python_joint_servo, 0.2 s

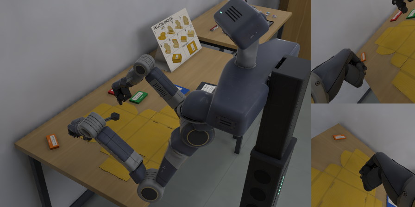R joints -55 54 28 88 -40 -97 10, 525 39 213, 0 0 -100, 100 0 0, 0, tips 21 44 80, 17 48 125, 6 44 75, -10 40 66, -22 39 60. L joints 31 31 -11 102 37 -91 -26, 535 264 165, 19 -11 -98, -90 37 -22, 0, tips 21 -44 80, 17 -48 125, 6 -43 75, -10 -40 67, -22 -39 60. Torso joints 550. Base. Camera -265 971 1040, 45 -69 -57, -83 -55 1
right.servo_j([-0.952, 0.947, 0.494, 1.533, -0.706, -1.702, 0.170])
right.gripper.move(0.000)
right.move_thumb(0.021, 0.044, 0.080)
right.move_index(0.017, 0.048, 0.125)
right.move_middle(0.006, 0.044, 0.075)
right.move_ring(-0.010, 0.040, 0.066)
right.move_little(-0.022, 0.039, 0.060)
left.servo_j([0.539, 0.545, -0.187, 1.789, 0.646, -1.583, -0.457])
left.gripper.move(0.000)
left.move_thumb(0.021, -0.044, 0.080)
left.move_index(0.017, -0.048, 0.125)
left.move_middle(0.006, -0.043, 0.075)
left.move_ring(-0.010, -0.040, 0.067)
left.move_little(-0.022, -0.039, 0.060)
torso.move(0.550)
base.move(0.000, 0.000, 0.000)

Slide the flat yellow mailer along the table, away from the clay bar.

right.move_thumb(0.022, 0.044, 0.080)
left.servo_j([0.396, 0.474, -0.098, 1.760, 0.568, -1.558, -0.534])
left.move_thumb(0.022, -0.044, 0.081)
left.move_index(0.017, -0.048, 0.124)
left.move_little(-0.022, -0.039, 0.061)
